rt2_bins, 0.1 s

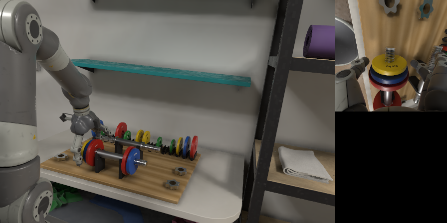R 479 135 96, 28 2 -96, 96 7 28, 114, tips 0 -72 176, 30 116 164, 0 65 178, -30 113 166. Base. Camera -299 -486 522, 91 34 -24, 37 -92 9

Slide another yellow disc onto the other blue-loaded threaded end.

0 127 128 129 128 128 128 72 128 128 128 128 129 127 128 128 128 128 130 127 128 128 128
